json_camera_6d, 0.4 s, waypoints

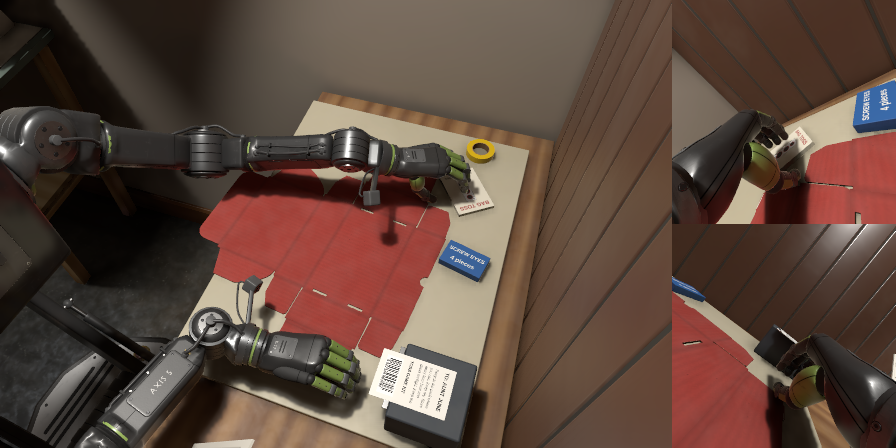R 14 239 887, 67 56 48, 70 -26 -67, 16, tips 14 33 124, 21 65 125, 4 64 126, -12 65 122, -28 67 109. L 218 -63 1084, 52 47 71, -85 33 40, 48, tips 15 -16 124, 21 -79 125, 4 -79 125, -12 -80 122, -28 -82 109. Base. Camera 895, -3 -58 -81
{"right": {"position": [0.014, 0.239, 0.887], "rotation": [0.245, -0.785, 0.568, 0.697, -0.265, -0.666], "gripper": 0.016, "thumb": [0.014, 0.033, 0.124], "index": [0.021, 0.065, 0.125], "middle": [0.004, 0.064, 0.126], "ring": [-0.012, 0.065, 0.122], "little": [-0.028, 0.067, 0.109]}, "left": {"position": [0.218, -0.063, 1.084], "rotation": [0.048, 0.816, -0.576, -0.852, 0.335, 0.403], "gripper": 0.048, "thumb": [0.015, -0.016, 0.124], "index": [0.021, -0.079, 0.125], "middle": [0.004, -0.079, 0.125], "ring": [-0.012, -0.080, 0.122], "little": [-0.028, -0.082, 0.109]}, "base": [0.000, 0.000, 0.000]}

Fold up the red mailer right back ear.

{"right": {"position": [-0.006, 0.242, 0.892], "rotation": [0.244, -0.785, 0.570, 0.700, -0.264, -0.664], "gripper": 0.027, "thumb": [0.015, 0.022, 0.126], "index": [0.021, 0.065, 0.125], "middle": [0.004, 0.064, 0.126], "ring": [-0.012, 0.065, 0.122], "little": [-0.028, 0.067, 0.109]}, "left": {"position": [0.205, -0.056, 1.083], "rotation": [0.011, 0.817, -0.577, -0.858, 0.304, 0.414], "gripper": 0.054, "thumb": [0.014, -0.010, 0.124], "index": [0.021, -0.079, 0.125], "middle": [0.004, -0.079, 0.125], "ring": [-0.012, -0.080, 0.122], "little": [-0.028, -0.082, 0.109]}, "base": [0.000, 0.000, 0.000]}
